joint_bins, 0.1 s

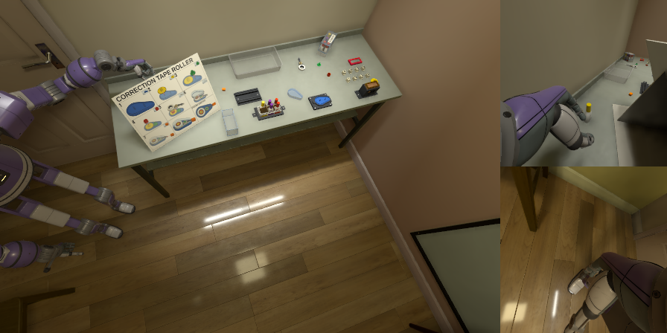R joints 12 20 -41 39 -131 23 -8, 76 -242 410, 48 19 -86, -87 -1 -49, 96, tips 15 -12 123, 21 106 124, 4 106 125, -13 107 122. L joints -6 39 62 98 40 -62 58, 289 696 934, 56 -5 -83, -9 -100 0, 17, tips 15 -25 125, 15 -69 125, 6 -44 74, -10 -40 66. Torso joints 447. Base. Camera 992 -16 1917, -6 37 -93, 96 29 5

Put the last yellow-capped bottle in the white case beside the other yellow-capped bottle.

128 128 128 128 128 128 128 255 128 128 128 128 128 128 128 128 128 128 128 128 132 138 125 105 141 137 111 45 128 128 128 128 128 128 128 128 128 128 128 128 128 128 128 128
